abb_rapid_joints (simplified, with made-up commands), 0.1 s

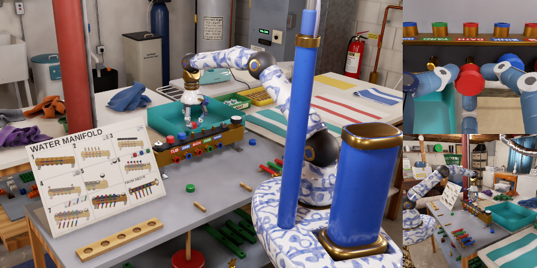R joints -21 48 17 59 -13 77 -48, 566 284 177, -4 -2 -100, 10 99 -3, 27, tips 0 -21 146, 18 11 146, -19 10 146. Torso joints 579. Base. Camera -983 645 856, 88 -23 -41, -24 -97 2
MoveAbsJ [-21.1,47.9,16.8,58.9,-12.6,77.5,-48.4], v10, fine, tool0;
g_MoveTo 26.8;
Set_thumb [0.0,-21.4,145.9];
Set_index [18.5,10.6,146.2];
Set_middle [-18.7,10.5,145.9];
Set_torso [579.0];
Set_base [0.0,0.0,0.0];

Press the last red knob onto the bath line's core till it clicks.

MoveAbsJ [-21.4,49.0,16.7,58.0,-12.8,78.1,-48.4], v50, fine, tool0;
g_MoveTo 12.1;
Set_thumb [0.0,-1.1,135.4];
Set_index [-7.3,-4.0,129.8];
Set_middle [7.2,-3.1,130.4];
Set_base [-0.1,0.2,0.0];
